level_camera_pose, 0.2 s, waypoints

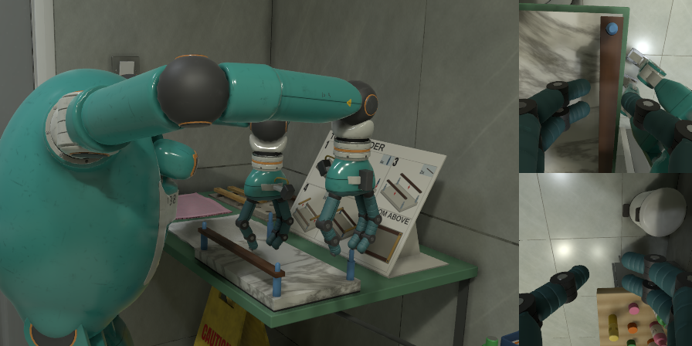R 154 329 1006, 1 100 1, 84 -1 54, 29, tips 0 -24 145, 12 23 146, -12 23 146. L 19 389 1199, -1 100 0, -86 -1 -51, 28, tips 0 23 145, 12 -22 147, -12 -22 146. Base. Camera 507, 1 21 98, 100 -3 0
R539582502501600501584499554029t500500500i500500500m500500500 L505597550499600500414499449028t500500500i500500500m500500500 B500500500

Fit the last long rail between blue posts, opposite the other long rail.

R539582502500600500584499554030 L504595559499600500414499449028t500499500m500501500
